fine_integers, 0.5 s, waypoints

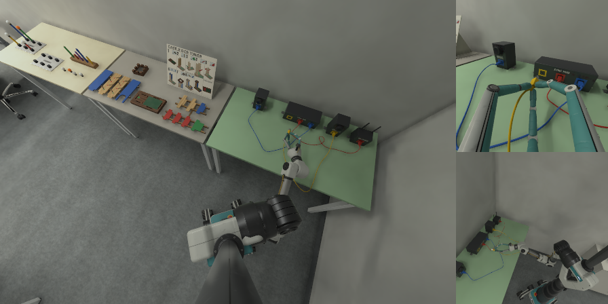R 468 -570 101, 92 -28 -28, -38 -82 -43, 8, tips 0 -8 198, 11 8 199, -7 7 199. Base. Camera 43 -24 1099, 38 -11 -92, -28 -96 0
46800,-56958,10116,-22566,9054,-18172,820,0,-772,19815,1147,802,19924,-687,697,19905,0,0,0

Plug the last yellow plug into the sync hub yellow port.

53325,-60115,7888,-17369,11860,-16351,0,0,-330,19702,886,679,19829,-127,51,19619,7,2,1
